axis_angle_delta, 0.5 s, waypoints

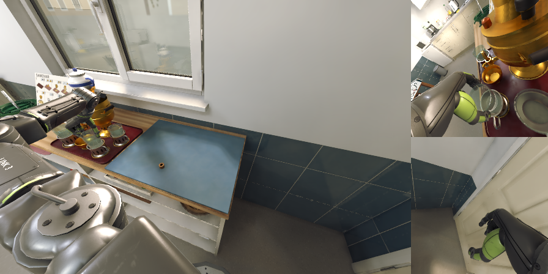R 339 -440 304, -1 -1 -100, 88 -48 0, 38, tips 15 10 124, 15 84 125, 6 43 74, -10 40 66, -22 39 60. L 170 810 124, 0 -1 -100, 53 -85 0, 60, tips 15 -10 125, 24 -85 126, 6 -85 125, -10 -43 56, -22 -42 51. Base. Head 37 40. Camera 87 53 552, 61 46 -64, 60 -80 0

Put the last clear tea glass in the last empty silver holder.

right position: 0.0 0.0 0.0; gripper: 3.8; thumb: 0.0 0.0 0.0; index: 0.0 0.0 0.0; middle: 0.0 0.0 0.0; ring: 0.0 0.0 0.0; little: 0.0 0.0 0.0
left position: -0.1 0.0 -2.4; gripper: 4.6; thumb: 0.1 -2.9 -0.5; index: -0.1 1.5 -0.1; middle: 0.0 1.6 -0.3; ring: 0.0 0.0 0.0; little: 0.1 0.1 0.1
base: 0.0 0.0 0.0
